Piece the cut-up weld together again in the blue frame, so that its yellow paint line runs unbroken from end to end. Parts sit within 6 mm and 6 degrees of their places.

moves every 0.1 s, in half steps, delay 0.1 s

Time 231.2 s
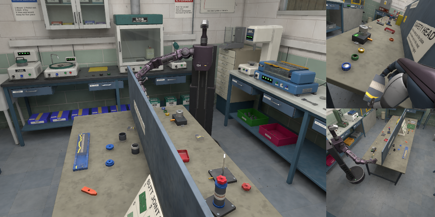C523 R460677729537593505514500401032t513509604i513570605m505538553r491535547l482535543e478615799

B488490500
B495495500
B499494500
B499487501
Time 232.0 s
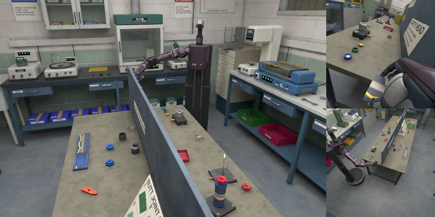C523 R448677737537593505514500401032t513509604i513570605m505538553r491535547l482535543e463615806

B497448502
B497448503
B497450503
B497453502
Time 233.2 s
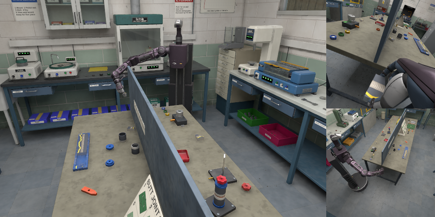C523 R408677747537593506516500401032t513509604i513570605m505538553r491535547l482535543e424615817

B503489502
B504485503
B505482504
B506479505
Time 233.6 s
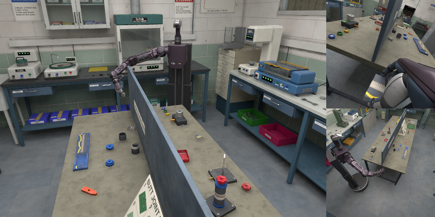C523 R403677746537593506516500401032t513509604i513570605m505538553r491535547l482535543e418615815

B506476506
B507473506
B508470507
B509467507
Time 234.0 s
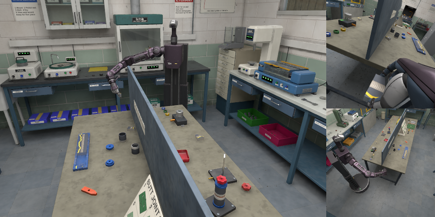C523 R393677744537593507518500402032t513509604i513570605m505538553r491535547l482535543e406615813

B510465508
B511462509
B511460510
B512457510
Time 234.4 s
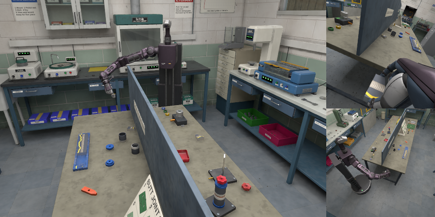C523 R379677739537593508521500402032t513509604i513570605m505538553r491535547l482535543e390615808

B512455510
B513452511
B514450512
B514449512
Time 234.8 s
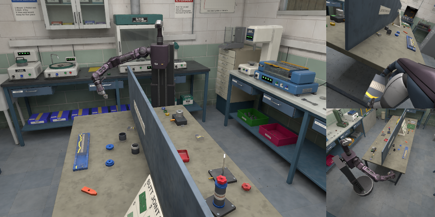C523 R361677733536593509524500403032t513509604i513570605m505538553r491535547l482535543e369615803

B515447512
B515446512
B516445513
B516442514
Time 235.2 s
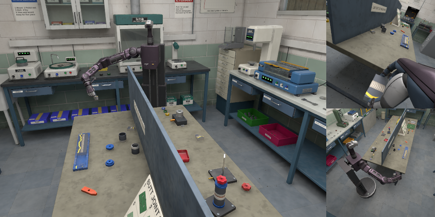C523 R341677726536593510527500404032t513509604i513570605m505538553r491535547l482535543e346615795

B516441514
B516440514
B517441513
B517440514
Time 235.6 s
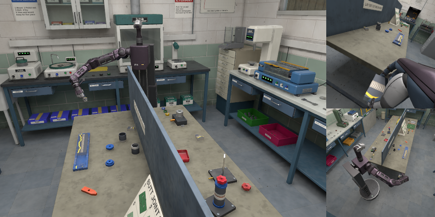C523 R319677716536593512531500405032t513509604i513570605m505538553r491535547l482535543e321615786

B517440514
B517438514
B517438514
B517438515
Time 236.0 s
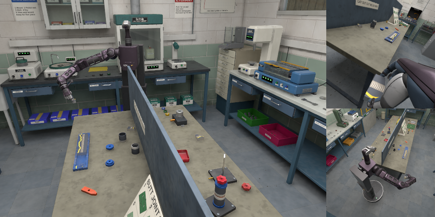C523 R296677706535593513535500406032t513509604i513570605m505538553r491535547l482535543e295615775

B517439514
B517440514
B517441514
B517441514
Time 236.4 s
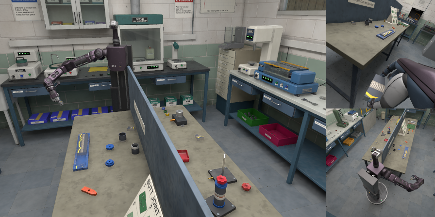C523 R274677694534593515539500408032t513509604i513570605m505538553r491535547l482535543e270615764

B516442513
B516443513
B516443513
B515446513
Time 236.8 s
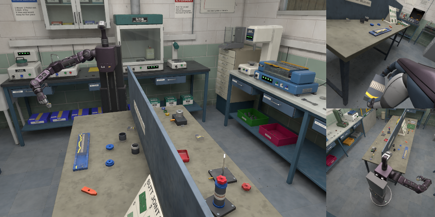C523 R254677682534593516543500410032t513509604i513570605m505538553r491535547l482535543e247615752

B514447512
B514449512
B514451511
B513453511
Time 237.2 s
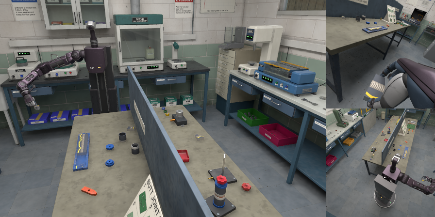C523 R236677671533593517546500411032t513509604i513570605m505538553r491535547l482535543e227615740

B512455510
B511458510
B511461509
B510464509
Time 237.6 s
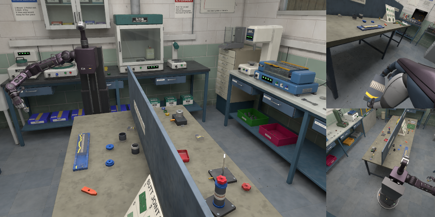C523 R221677661533593518549500413032t513509604i513570605m505538553r491535547l482535543e211615730

B510466508
B509468507
B508471507
B507473506
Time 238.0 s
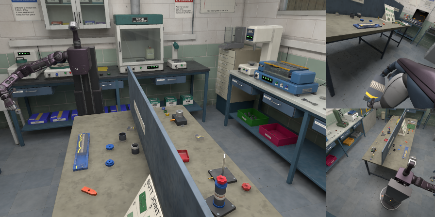C523 R210677653532593519551500414032t513509604i513570605m505538553r491535547l482535543e199615722

B506477505
B505480504
B504484504
B504487503
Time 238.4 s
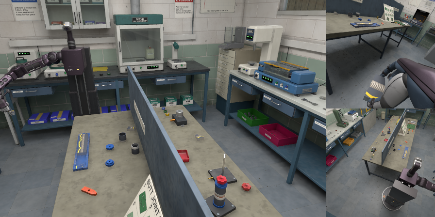C523 R203677647532593520552500415032t513509604i513570605m505538553r491535547l482535543e191615717

B503490503
B502492502
hold
B501498502
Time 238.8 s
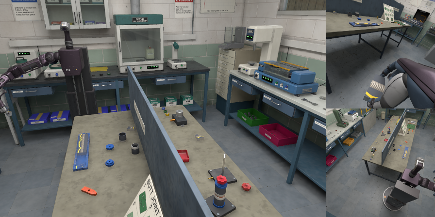C523 R200677645532593520553500415032t513509604i513570605m505538553r491535547l482535543e188615715

B502496506
B504490513
B507485521
B510480529
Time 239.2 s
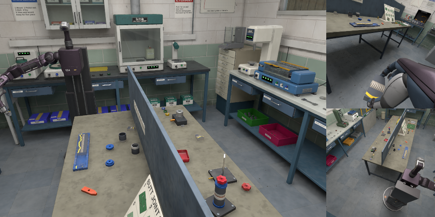C523 R201676641531593520555500416032t513509604i513570605m505538553r491535547l482535543e187615709

B513475535
B515470541
B517466548
B518463553
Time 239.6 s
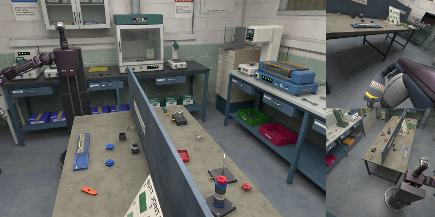C523 R205677624529593524564500423032t513509604i513570605m505538553r491535547l482535543e184615688

B521459558
B523455564
B525453569
B527450572
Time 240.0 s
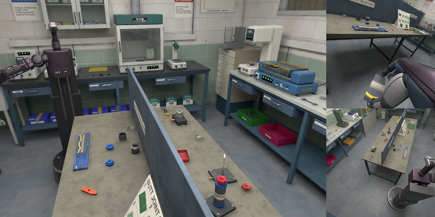C523 R216677598524593529577500436032t513509604i513570605m505538553r491535547l482535543e184615656

B528448575
B529445579
B530444581
B531443582
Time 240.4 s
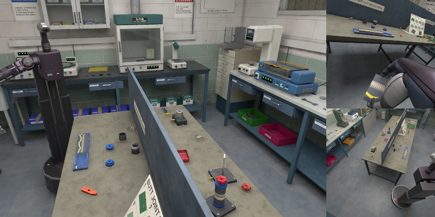C523 R237677568517593533589500455032t513509604i513570605m505538553r491535547l482535543e192615616

B531443583
B532442584
B531443582
B531444581
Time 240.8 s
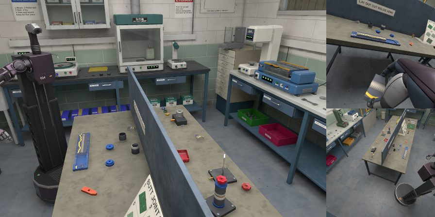C523 R267677541508593537598500479032t513509604i513570605m505538553r491535547l482535543e211615577

B530445579
B529446578
B528448576
B526451572
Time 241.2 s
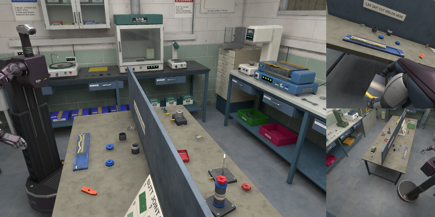C523 R301677524499593537600500502032t513509604i513570605m505538553r491535547l482535543e238615546

B525453568
B523456563
B521459558
B519463553
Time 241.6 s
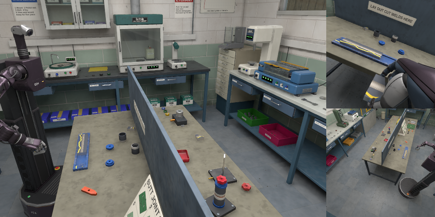C523 R331677516492593536597500522032t513509604i513570605m505538553r491535547l482535543e264615526

B516467547
B514471541
B512476534
B510481527
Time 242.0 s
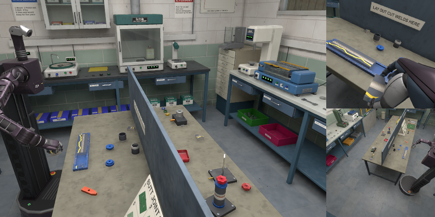C523 R353677514487593535594500535032t513509604i513570605m505538553r491535547l482535543e283615515

B507485521
B504490513
B501496506
hold
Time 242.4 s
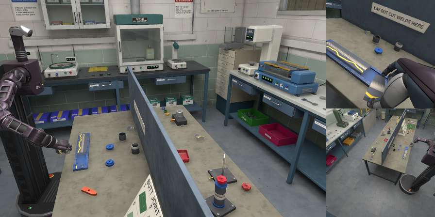C523 R362677514485593534592500540032t513509604i513570605m505538553r491535547l482535543e290615512

hold
hold
hold
R512494514499506502500
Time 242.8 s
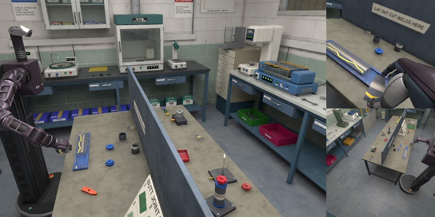C523 R361677514485593534592500540032t513509604i513570605m505538553r491535547l482535543e290615512

R524490531498510503500
R540498550497518508500
R551512561496522509500
R556532565497524508500
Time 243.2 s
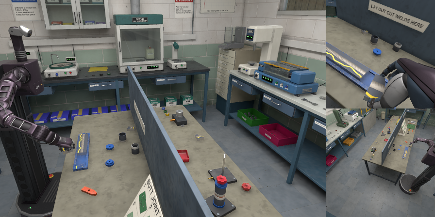C523 R367677521484593534595504532032t512509604i513570605m505538553r491535547l482535543e293616513

R551548556498520506500
R531556539499514504500
R514552521498508503500
R504538508
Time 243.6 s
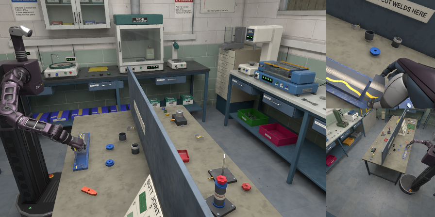C523 R376687530485592535598509520032t512509604i513570605m505538553r491535547l482535543e299623518

R500526503
R499514502
R498508503
hold
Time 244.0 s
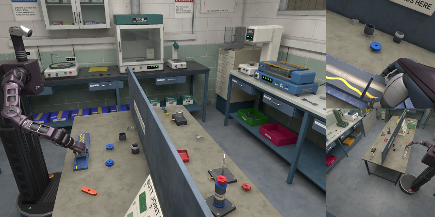C523 R376692531484593534598509519032t512509604i513570605m505538553r491535547l482535543e300625520

R497498500
hold
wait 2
R499498504
R498502506
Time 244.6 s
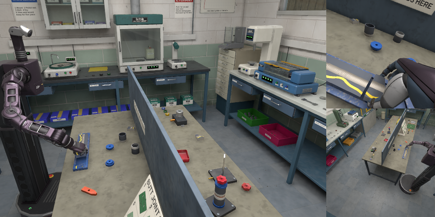C523 R376692531484593534598509519032t512509604i513570605m505538553r491535547l482535543e300626520

R497504508
R496506505
R499504504501500498500
hold
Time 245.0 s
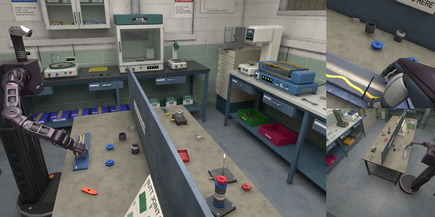C523 R376694532485593535598509519032t512509604i513570605m505538553r491535547l482535543e300626521

R500500503501500496500
R498500503503500490500
R496502505502500487500
R495502504
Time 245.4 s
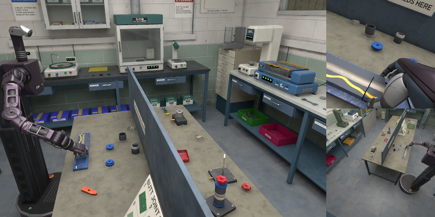C523 R376695532490593536598503520032t512509604i513570605m505538553r491535547l482535543e298628520

R495502504501500496500
R498502503
hold
hold
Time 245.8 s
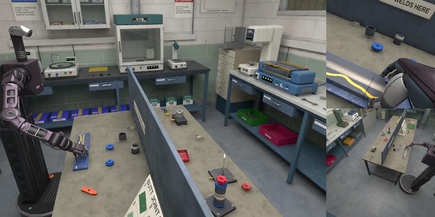C523 R376695532492593536598501520032t513509604i513570605m505538553r491535547l482535543e297628521

hold
R499500502t501511499i501489499
Rt499500500i500499500
Rt500498500i500502500
Rt500496500i500504500
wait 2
R498492503t500494500i500504500m500499504r500498502l500499503
R498480503t500495500i500504500m500498506r500499505
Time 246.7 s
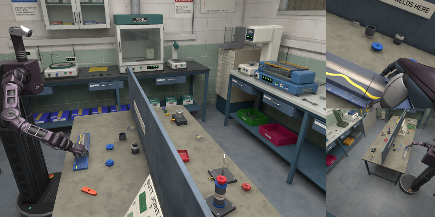C523 R376696532492593536598501520038t513505604i513574605m505538553r491535547l482535543e297628520

R499464502500502500500m500499507l500498505
R500452500500504500500m500500505r500500503
R502442497503510500500m500501504r500500502l501499503
R506436492506522499500r500500502e485452474
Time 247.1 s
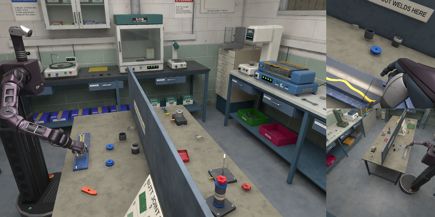C523 R376688532492593537598501518044t513500604i513578605m505536560r491534552l482533548e295623517

R507444490507528500500t500511500i500489500r500500503l501500502
R508456489508532499500t500505501i500495501l500500501
R507472488508532499500t500503500i500497500
R507482488508534499500t500502500i500497500
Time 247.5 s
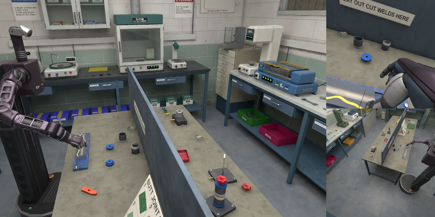C523 R378678530500591542600500498035t513506605i513572606m505537562r491534555l482533550e292615513

R507490490507532498500t500501499i500499499
R506494492507528498500t500502500i500497500
R505500494506522499500t500503500i500497500
R504504495503516500500t500502500i500498500
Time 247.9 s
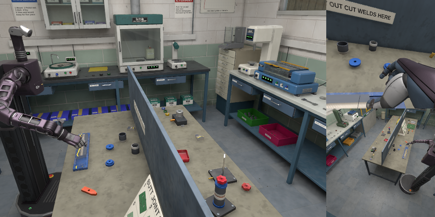C523 R379676527511588546597500477034t513507605i513570605m505537562r491534555l482533550e290612512

R504506498501510498500t501509499i501491499m500500499r500500499l500500499
R502502501t500503500i500499500m500499500r500500501l501500500
Rt500506500i500494500r501500500
Rt499498500i499503500m500500501r500500501
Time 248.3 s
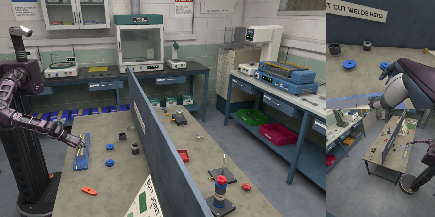C523 R380677526514588546596500471025t513513604i513564605m505537562r491534555l482533550e290613512

hold
Ri500504500 B500501500
Rt500499500 B499507499
B497517497
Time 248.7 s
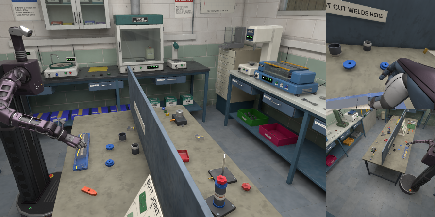C523 R380677527514588546596500471028t512512604i513567605m505537563r492534556l483533550e290613513

B495530495
B493542493
B491552491
B490558490
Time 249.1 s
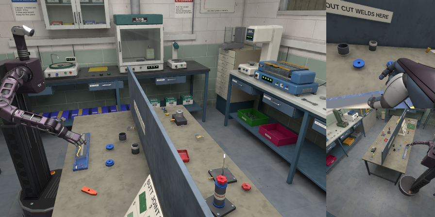C523 R375677541515588546595500469028t512512604i513567605m505537563r492534556l483533550e284612529

B490561490
B490563490
B490562490
B491559490
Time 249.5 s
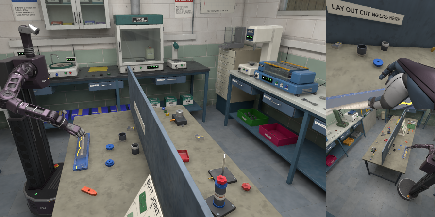C523 R367677565516588545594500467028t512512604i513567605m505537563r492534556l483533550e277613554

B492552491
B493543493
B494533495
B496521496
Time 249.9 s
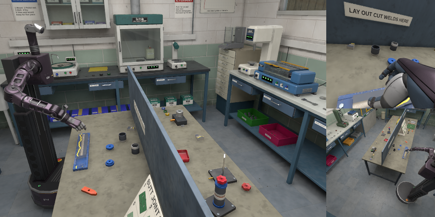C523 R362677582517588544593500464028t512512604i513567605m505537563r492534556l483533550e272613573

B499509498
B503508497
B508519492
B513534486
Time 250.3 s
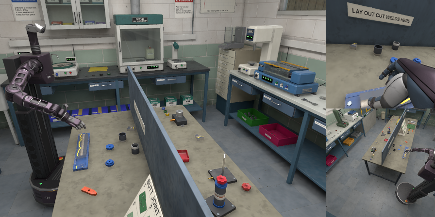C523 R362678583518587545593500463028t512512604i513567605m505537563r492534556l483533550e271613578

B518545482
B521552479
B522555477
B521553478
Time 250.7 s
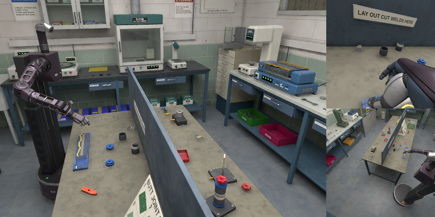C523 R366677599521588543591499458028t512512604i513567605m505537563r492534556l483533550e274613597

B518547481
B514537485
B509524490
B505510496
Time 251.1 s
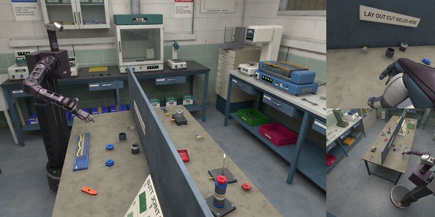C523 R369677610522588542588500453028t512512604i513567605m505537563r492534556l483533550e277613612

B506505498
B513509497
B522518495
B532526493
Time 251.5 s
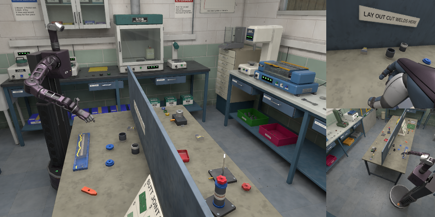C523 R372677610524588542588499452028t512512604i513567605m505537563r492534556l483533550e282613615

B540532492
B546537490
B548539489
B550540488
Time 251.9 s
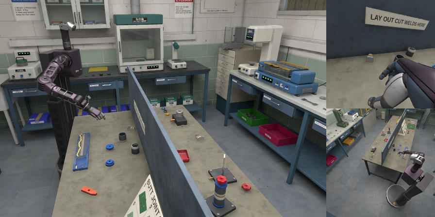C523 R391677620524588541587500450028t512512604i513567605m505537563r492534556l483533550e300613627

B550540489
B548539490
B545536490
B539531491
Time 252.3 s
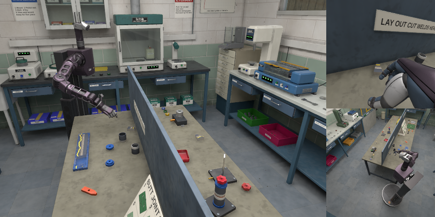C523 R411677629525588540585500447028t512512604i513567605m505537563r492534556l483533550e320613638

B532525493
B523519495
B513511497
hold
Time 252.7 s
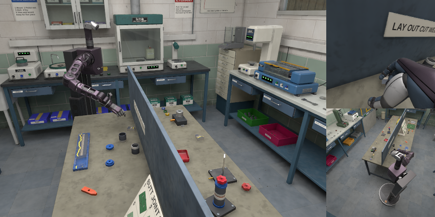C523 R422677633526588540584500446028t512512604i513567605m505537563r492534556l483533550e330613644

hold
hold
hold
hold
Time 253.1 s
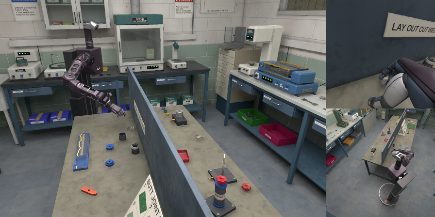C523 R421677633526588540584500446028t512512604i513567605m505537563r492534556l483533550e330613644

hold
hold
hold
R500496500501506498500
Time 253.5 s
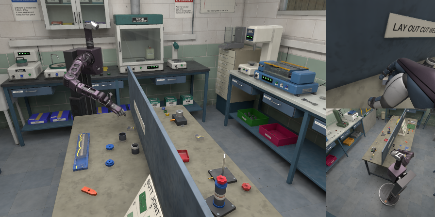C523 R421677633526588540584500446028t512512604i513567605m505537563r492534556l483533550e331613644

R502492497501514498500
R505492494504524498500
R504494491505530496500
R506496489508534493500
